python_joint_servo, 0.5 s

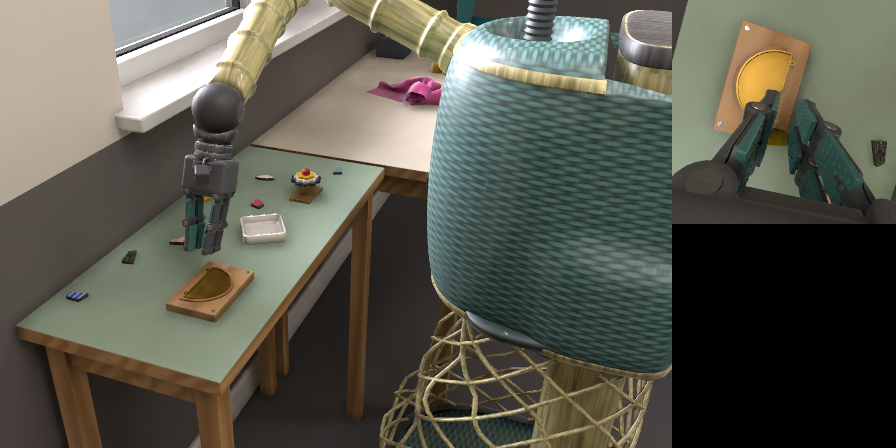R joints 113 10 71 113 103 49 7, 541 251 80, 1 35 -94, 100 1 1, 21. Torso joints 523. Camera -25 1136 680, 30 -82 -48, -94 -35 2
arm.servo_j([1.973, 0.180, 1.242, 1.975, 1.798, 0.850, 0.121])
arm.gripper.move(0.021)
torso.move(0.523)

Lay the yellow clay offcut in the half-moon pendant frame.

arm.servo_j([1.885, 0.174, 1.328, 1.925, 1.909, 0.956, -0.337])
arm.gripper.move(0.018)
